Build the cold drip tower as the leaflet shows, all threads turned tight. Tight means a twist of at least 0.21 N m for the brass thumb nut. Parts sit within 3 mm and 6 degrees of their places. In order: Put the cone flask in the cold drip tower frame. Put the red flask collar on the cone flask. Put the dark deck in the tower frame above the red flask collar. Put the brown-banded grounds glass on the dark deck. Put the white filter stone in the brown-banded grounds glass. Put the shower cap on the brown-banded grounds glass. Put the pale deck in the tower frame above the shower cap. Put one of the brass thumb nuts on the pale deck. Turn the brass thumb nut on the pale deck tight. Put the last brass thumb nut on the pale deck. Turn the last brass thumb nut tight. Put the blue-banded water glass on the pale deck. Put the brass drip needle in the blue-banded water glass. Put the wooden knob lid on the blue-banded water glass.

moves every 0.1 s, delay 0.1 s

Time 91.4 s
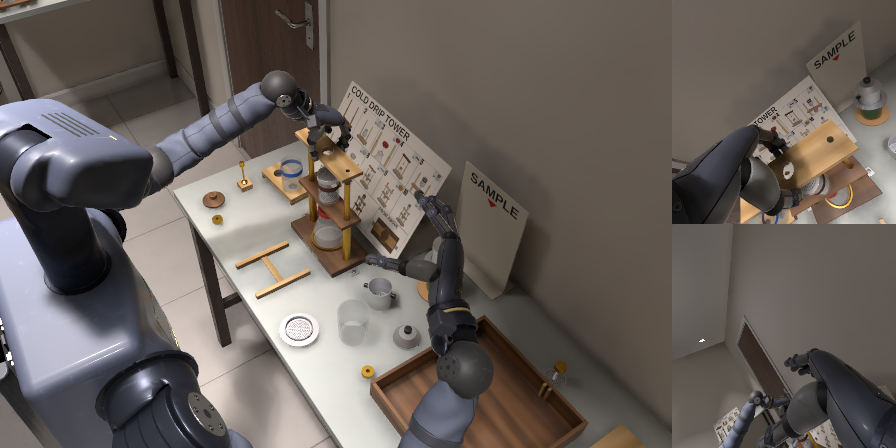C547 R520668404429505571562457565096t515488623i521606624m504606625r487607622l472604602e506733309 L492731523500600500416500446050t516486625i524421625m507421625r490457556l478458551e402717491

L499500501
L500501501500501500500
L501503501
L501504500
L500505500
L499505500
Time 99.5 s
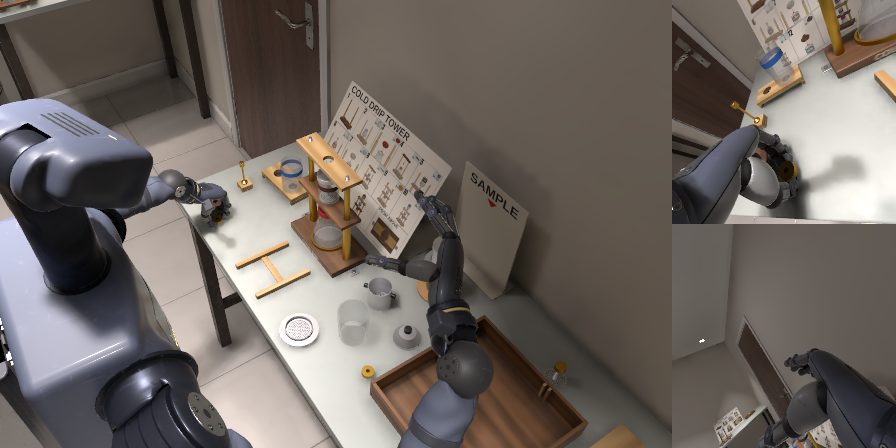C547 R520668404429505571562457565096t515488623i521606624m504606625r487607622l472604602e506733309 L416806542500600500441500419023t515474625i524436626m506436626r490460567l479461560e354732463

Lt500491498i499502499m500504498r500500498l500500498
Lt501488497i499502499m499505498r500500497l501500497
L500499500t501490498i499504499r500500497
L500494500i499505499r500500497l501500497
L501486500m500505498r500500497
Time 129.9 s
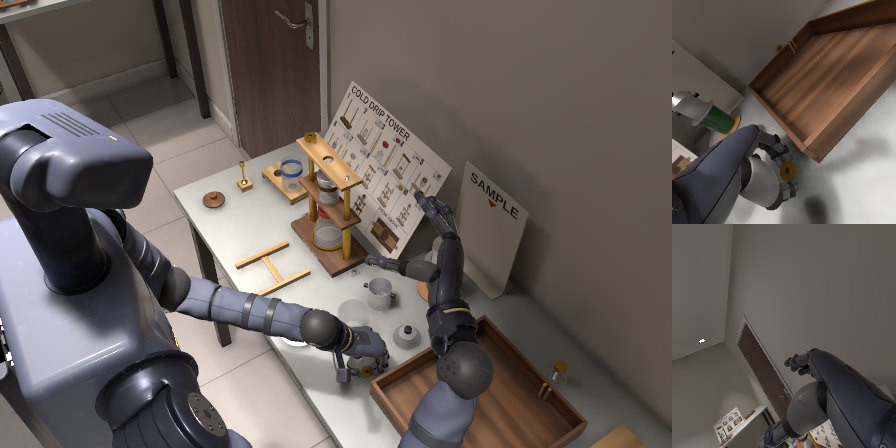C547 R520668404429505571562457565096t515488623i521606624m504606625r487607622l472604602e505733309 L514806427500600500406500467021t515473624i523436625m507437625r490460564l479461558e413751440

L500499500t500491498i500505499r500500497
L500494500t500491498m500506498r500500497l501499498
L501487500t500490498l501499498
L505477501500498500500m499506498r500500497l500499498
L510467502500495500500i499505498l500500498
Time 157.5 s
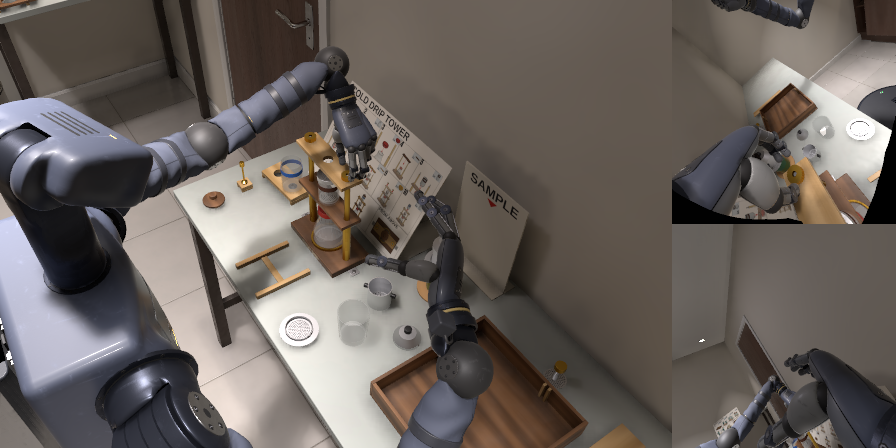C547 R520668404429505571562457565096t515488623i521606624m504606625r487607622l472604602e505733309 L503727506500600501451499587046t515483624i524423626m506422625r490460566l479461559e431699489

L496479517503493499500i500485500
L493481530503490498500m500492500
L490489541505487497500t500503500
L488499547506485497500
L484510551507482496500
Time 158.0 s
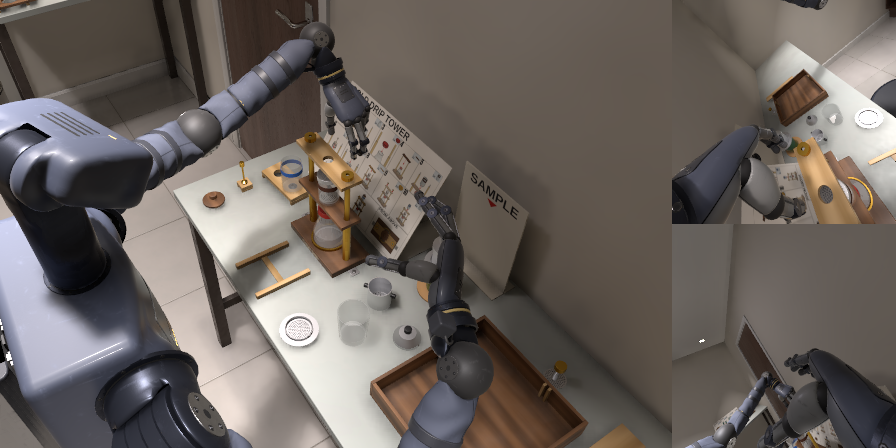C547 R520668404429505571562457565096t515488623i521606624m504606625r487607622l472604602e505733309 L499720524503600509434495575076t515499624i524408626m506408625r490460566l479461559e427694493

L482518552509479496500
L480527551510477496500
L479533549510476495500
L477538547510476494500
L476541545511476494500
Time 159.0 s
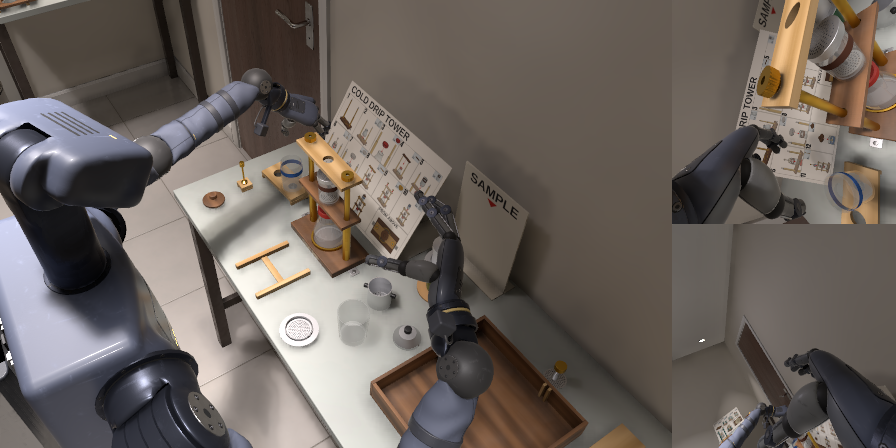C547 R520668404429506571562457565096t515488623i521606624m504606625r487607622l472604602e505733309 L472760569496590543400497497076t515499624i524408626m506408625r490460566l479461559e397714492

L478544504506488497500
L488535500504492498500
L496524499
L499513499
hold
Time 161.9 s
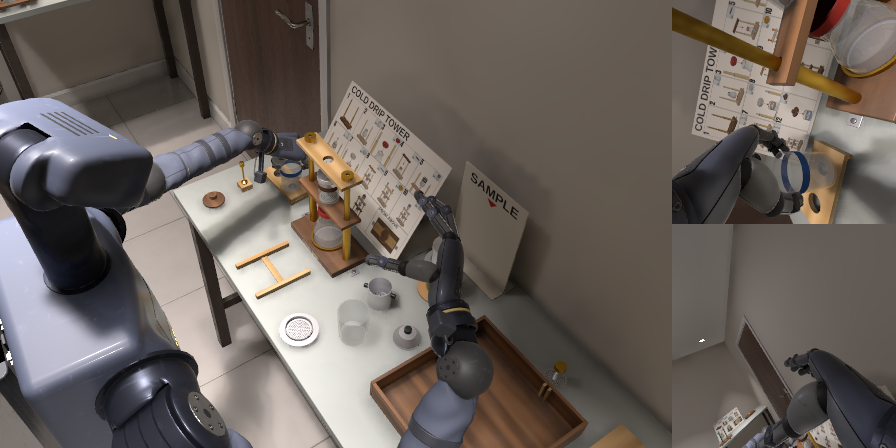C547 R520668404429505571562457565096t515488623i521606624m504606625r487607622l472604602e505733309 L466784570492588547401500484055t515489624i524419626m506420625r490460566l479461559e396723487

Lt501476497i499509499l501499497
L500496500t502477496i499511498m500512497r500500497
L500490500m500513497r500500497l501500498
L501479499t501477496l500500498
L501468498i499511499r500500497l500500498
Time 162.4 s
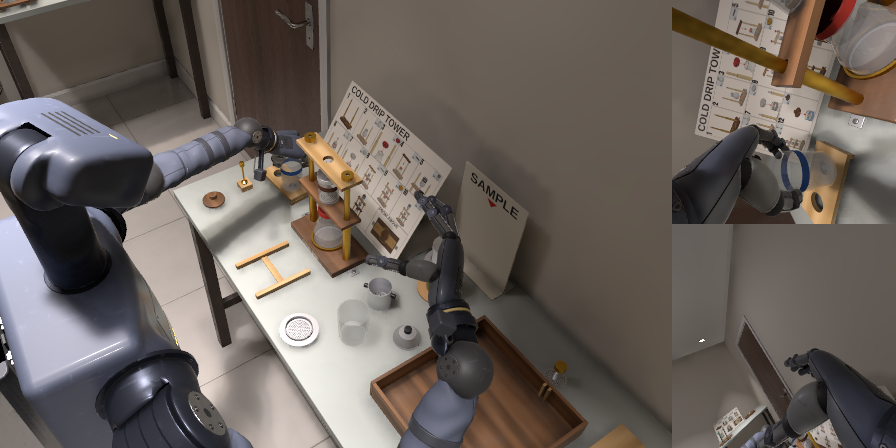C547 R520668404429505571562457566096t515488623i521606624m504606625r487607622l472604602e505733309 L466779570492588547401500484053t516488624i524420625m507420625r491460561l479461555e394722488

L502455495500501500500
L504444492r500500497l500499498
L506438490500501500500
L508436488500502500500
L509436486r499499499l500499499
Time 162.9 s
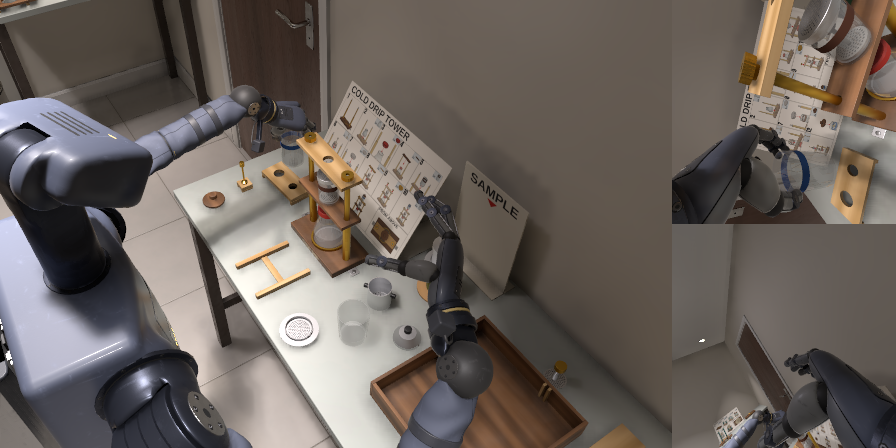C547 R520668404429505571562457565096t515488623i521606624m504606625r487607622l472604602e505733309 L469750566493587548401500486053t516488624i524420625m507420625r491460558l479460552e387714492

L510436485499502500500
L511437483
L513438481500502500500r500499499l500499499
L516442478
L519449474500502500500
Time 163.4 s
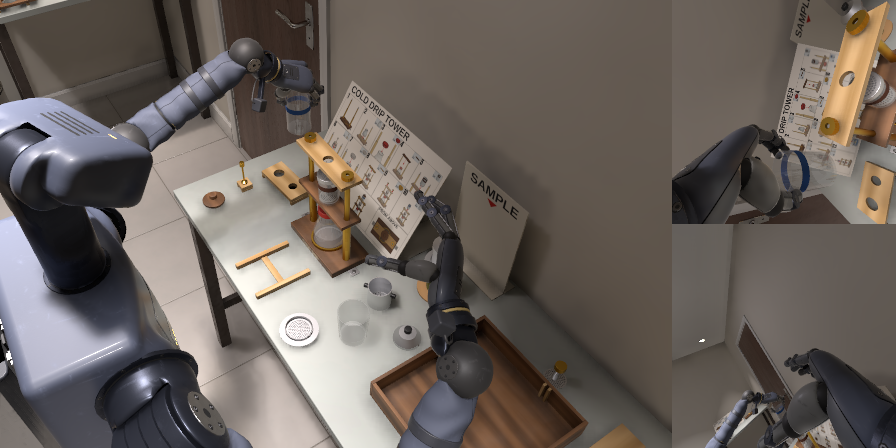C547 R520668404429505571562457565096t515488623i521606624m504606625r487607622l472604602e505733309 L475716556495587548401500489053t516488624i524420625m507420625r490459557l478458551e391705497

L522459469r500498499
L524470465499501500500
L525482457499501500500
L524494450500501500500
L519504451500501500500
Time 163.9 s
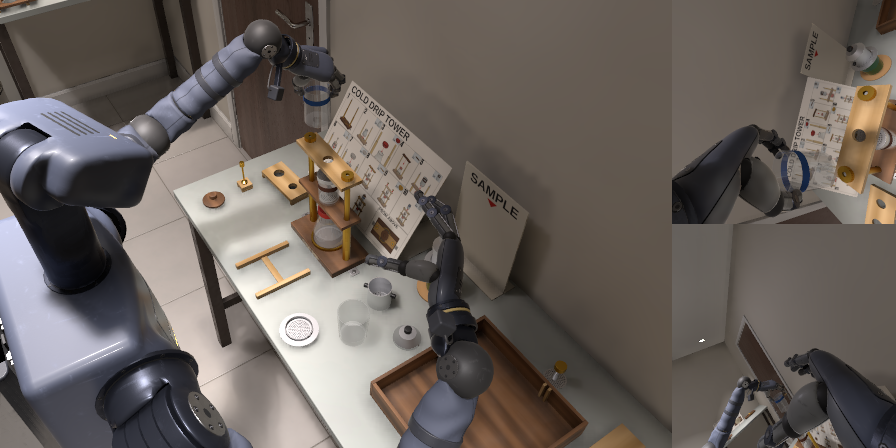C547 R520668404429505571562457565096t515488623i521606624m504606625r487607622l472604602e505733309 L489703535496588548400500492053t516488624i524420625m507420625r490457556l478458551e403703497

L512512459500501500500
L506517473
L502519488
L500514497
L499506500
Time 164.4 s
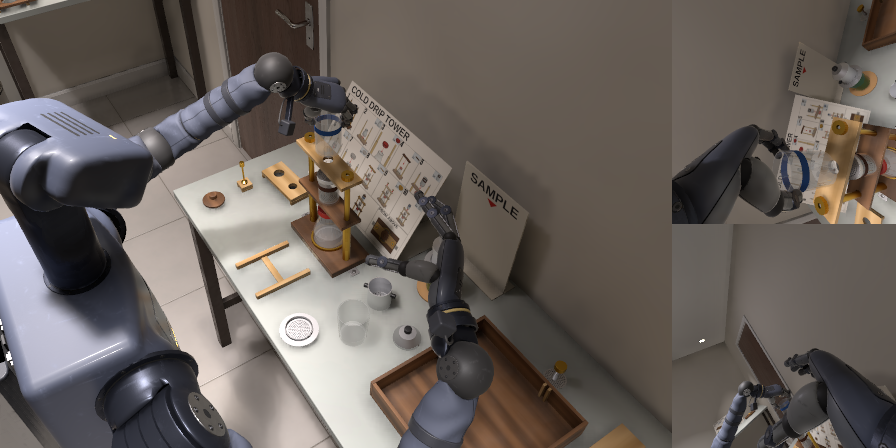C547 R520668404429505571562457566096t515488623i521606624m504606625r487607622l472604602e505733309 L492711523496588548400500492053t516488624i524420625m507420625r490457556l478458551e403709495

hold
L500500499
hold
hold
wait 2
L501500500
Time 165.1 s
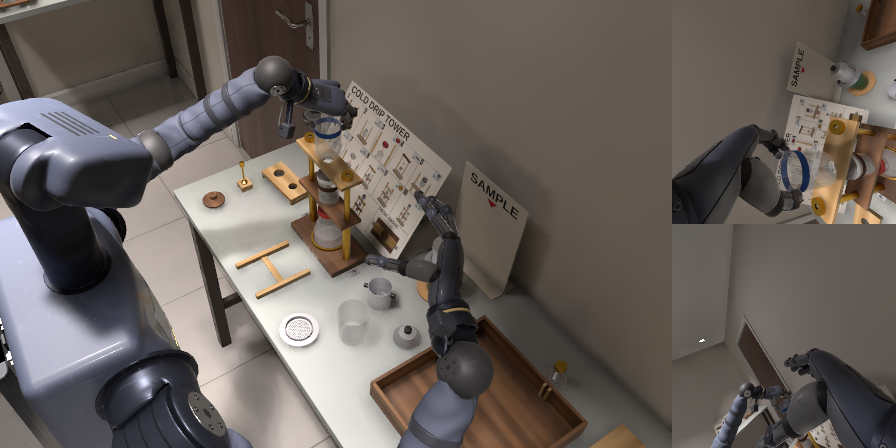C547 R520668404429505571562457565096t515488623i521606624m504606625r487607622l472604602e505733309 L492711523496588548400500493053t516488624i524420625m507420625r490457556l478458551e403709495

L501502500
L501504500
L500505500
L500505499
L500505499
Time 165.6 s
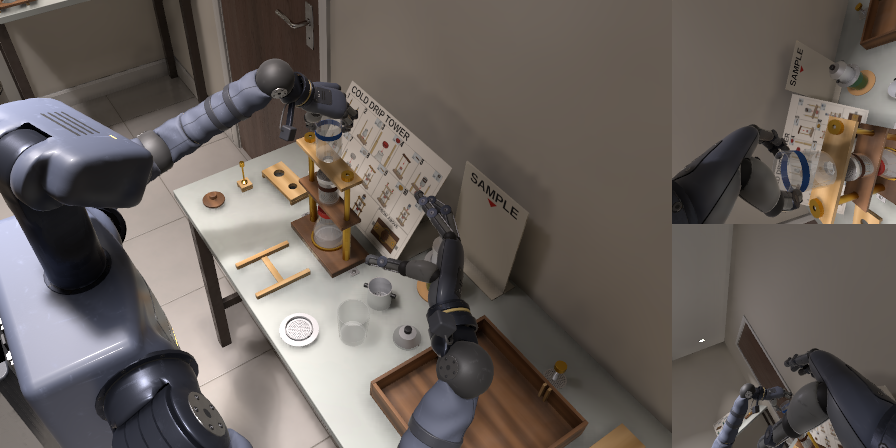C547 R520668404429505571562457565096t515488623i521606624m504606625r487607622l472604602e505733309 L493713523496588548400500492053t516488624i524420625m507420625r490457556l478458551e402710494

L500505499
L500505500
L500505500
L499505500
L499505499
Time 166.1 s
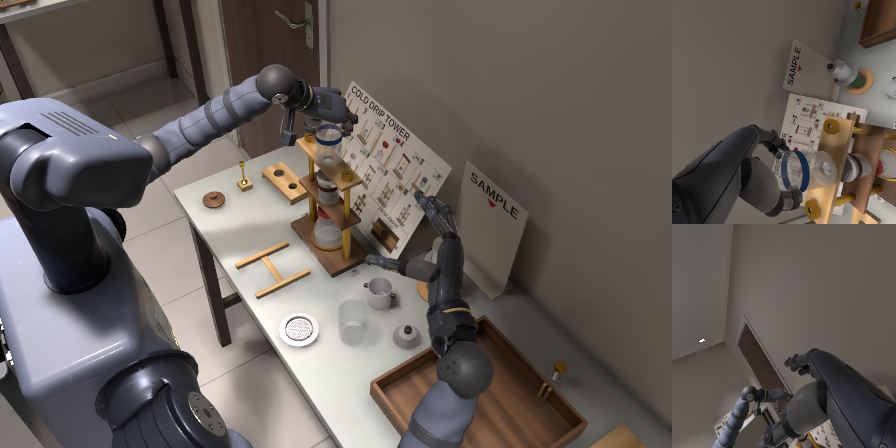C547 R520668404429505571562457565096t515488623i521606624m504606625r487607622l472604602e505733309 L493717523496588548400500493053t516488624i524420625m507420625r490457556l478458551e401711494

L500503500
L500501500
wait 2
L500501500t501483498i499508499m500510498
Lt500494500i500503500m500503500
Lt500501500i500499500m500499500
Lt500502500i500498500m500498500
Lt500503500i500497500m500497500
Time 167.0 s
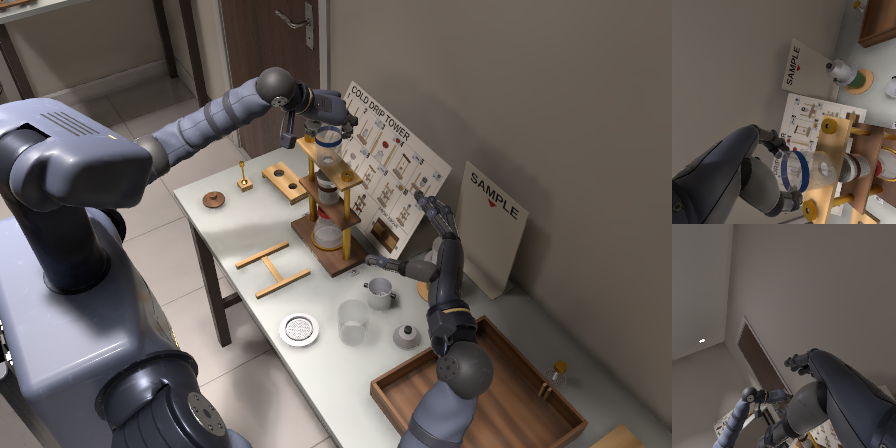C547 R520668404429505571562457565096t515488623i521606624m504606625r487607622l472604602e505733309 L493717523496588548400500493057t515490624i524418625m506418625r490457556l478458551e401711494

L500501500t500504500i500496500m500496500
Lt500507500i500493500m500493500r500502504l500502504
Lt500505500l500501503
Lr500502507l501502506
Lr500500504l500500503
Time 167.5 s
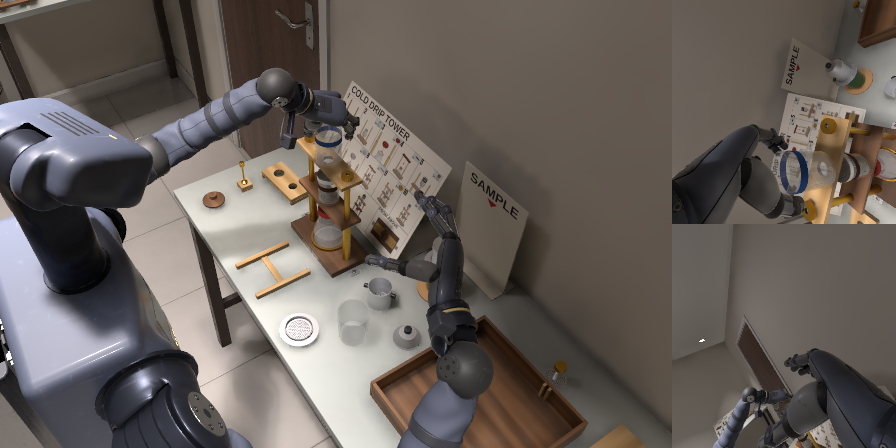C547 R520668404429505571562457565096t515488623i521606624m504606625r487607622l472604602e505733309 L493718523496588548400500493070t515496624i524411625m507411625r490459560l478460554e401711494

L500498500r500500504l500500503
L500492500l500500502
L500485500r500500502
L500478500r500500502
L500476500l500500501
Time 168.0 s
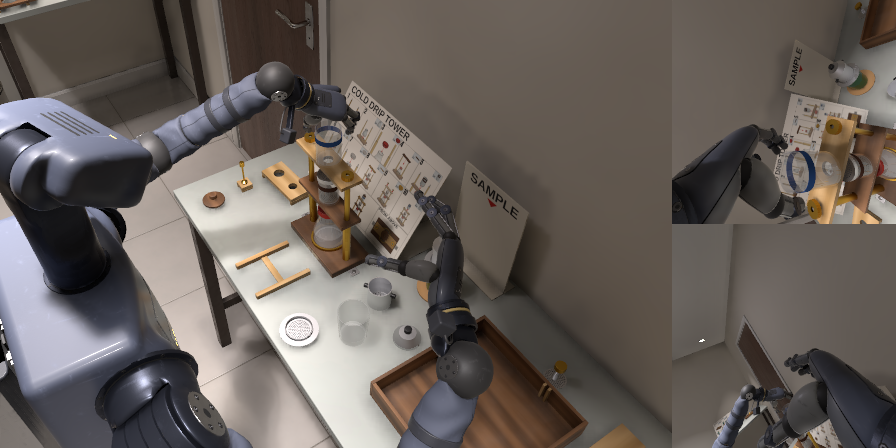C547 R520668404429505571562457565096t515488623i521606624m504606625r487607622l472604602e505733309 L493712523496588548400500493071t515497624i524411625m507411625r490459565l478460558e403709495

L500483500r500501501
hold
Ll501501501
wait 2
Lt500501500i499497500m499505499
Lt500506500i496492500m498522491
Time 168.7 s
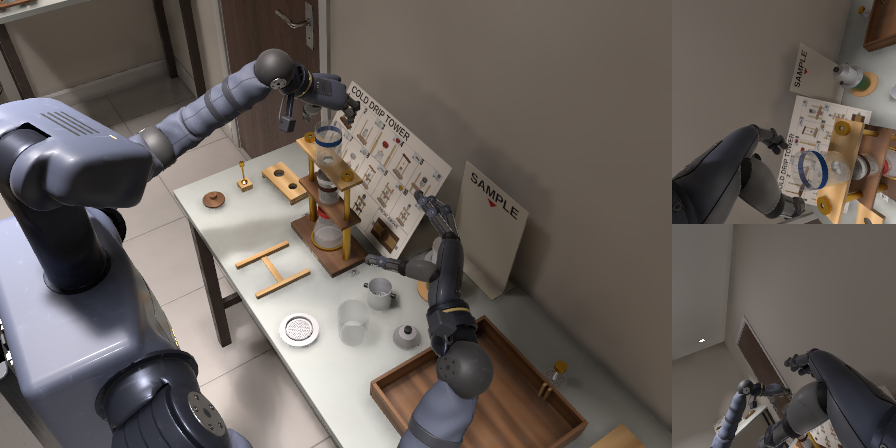C547 R520668404429505571562457565096t515488623i521606624m504606625r487607622l472604602e505733309 L493708523496588548400500493071t515497624i524411625m507411625r490460566l479461560e404707495

Lt500512500i494487500m499538473
Lt500513499i494488499m500538459
Lt500509498i498493499m499523462
Li498495499m500509476
Li497498499
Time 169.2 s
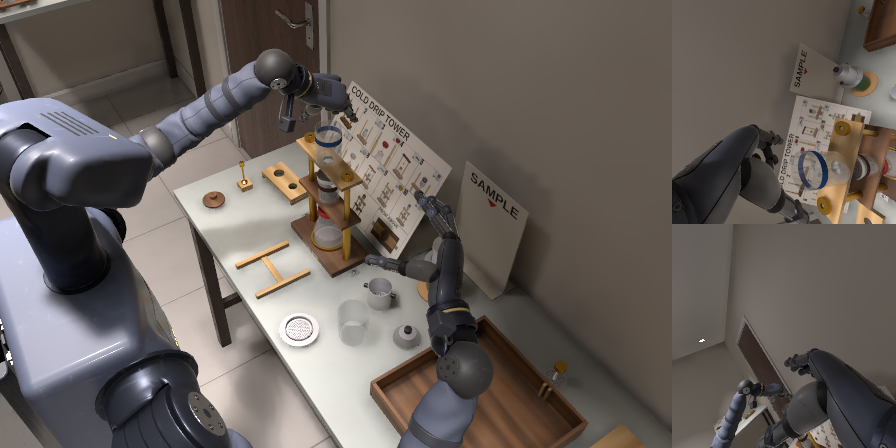C547 R520668404429505571562457565096t515488623i521606624m504606625r487607622l472604602e505733309 L493708523496588548400500493070t515511623i518396625m505456581r490460566l479461560e404707495

Li497499499m501500496
Lt500501500
hold
hold
hold
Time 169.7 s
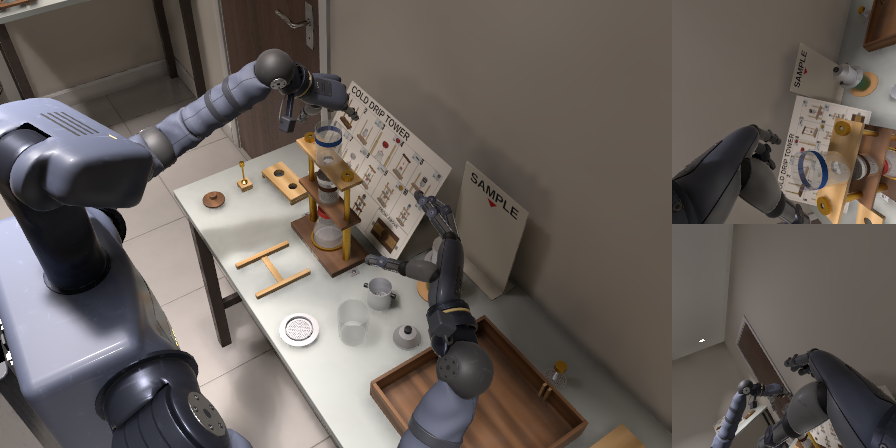C547 R520668404429505571562457565096t515488623i521606624m504606625r487607622l472604602e505733309 L493708523496588548400500493072t515513623i515395624m506456575r490460566l479461560e404707495

hold
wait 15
L497496504t500495501i500504501
L492494510499499500500t500485502i500516502
L486499520499496500500t500484501i500518502
L480508529499494500500t500487500i500514500
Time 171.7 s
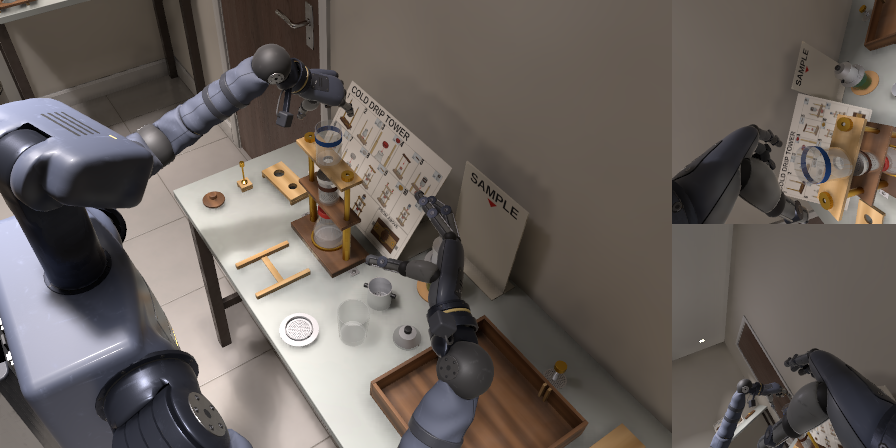C547 R520668404429505571562457565096t515488623i521606624m504606625r487607622l472604602e505733309 L489707527495588547401500490052t515500625i515409626m506456575r490460566l479461560e402706496

L474517536499493500500t500490500i500511500
L470524542499491499500t500487500i500512500
L469527543499490499500t500486500i500513500
L469529543499489499500t500489500i500512500
L469531541499488499500t500491500i500505500
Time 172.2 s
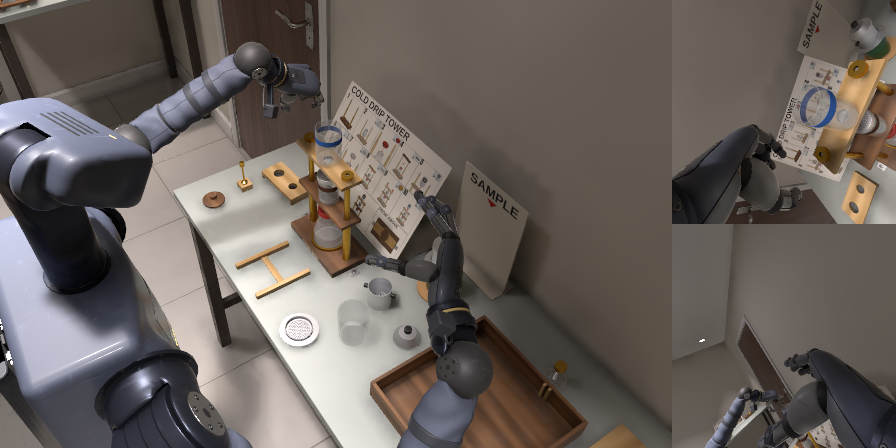C547 R520668404429506571562457565096t515488623i521606624m504606625r487607622l472604602e505733309 L473719549488589543404501473025t515482625i515427625m506456575r490460566l479461560e388707496

L469534540499488500500t500493500i500505500
L468536538499488500500t500498499i500506499m500500499
L468538535499488499500t500499500i499502500m500500499
L468542529499487499500t500495499i500504499
L468545524499488499500t501488498i501510498m500500497r500500497l500500498
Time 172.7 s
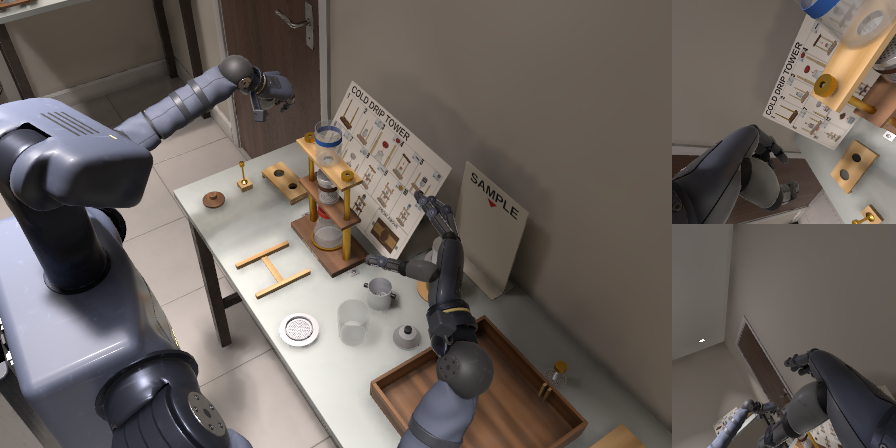C547 R520668404429506571562457565096t515488623i521606624m504606625r487607622l472604602e505733309 L455740568480591537413500451016t515476624i515433625m506457574r490460566l479461560e381710494

L467547517499488500500t500499500i500502500m500500501r499500500l500500499
L466548512499489500500i500496501r500500501l500500501
L466548509499490499500i499493501l500500501
L467547507499490499500
L473543505500492500500
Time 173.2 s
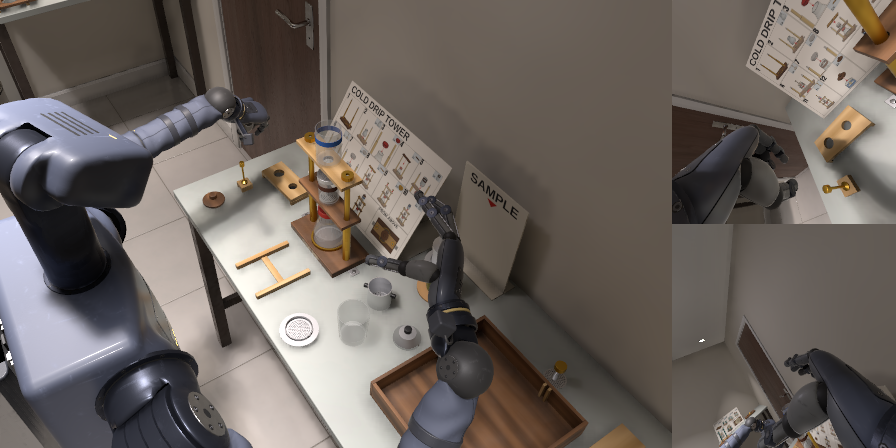C547 R520668404429506571562457565096t515488623i521606624m504606625r487607622l472604602e505733309 L437766575474592530424500435015t515474624i515432625m506457575r490460566l479461560e375717488

L482537503500495500500
L491528501500497500500
L497518500
L500509500
hold
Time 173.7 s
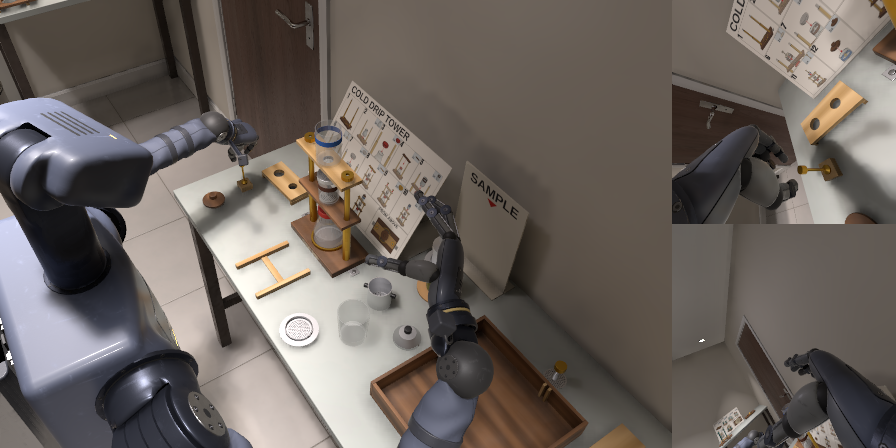C547 R520668404429505571562457565096t515488623i521606624m504606625r487607622l472604602e505733309 L431780575473592528428500431015t515474624i515432625m506457575r490460566l479461560e376721486

hold
hold
hold
L500507500
L500514500
L501515499
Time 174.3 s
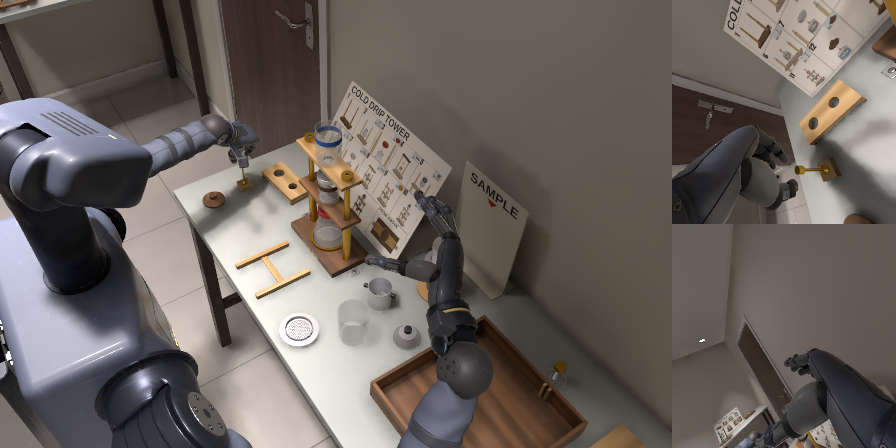C547 R520668404429505571562457565096t515488623i521606624m504606625r487607622l472604602e505733309 L431782576473592528428500431015t515474624i515432625m506457575r490460566l479461560e377722485

L501513499
L500508500
hold
hold
hold
Lt500495500i500504500
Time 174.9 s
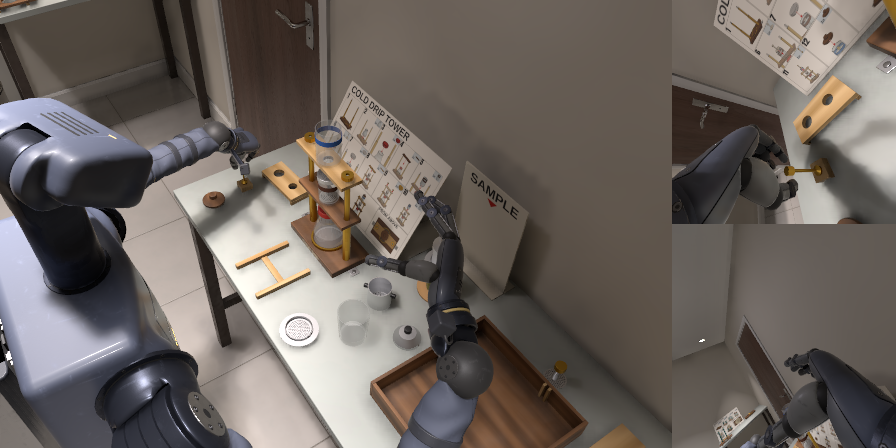C547 R520668404429505571562457565096t515488623i521606624m504606625r487607622l472604602e505733309 L432786576473592528428500431015t515474624i515432625m506457575r490460566l479461560e379723485

hold
Lt500495500
Lt500496500i500504500
Lt500496500i500504500
Lt500496500i500504500
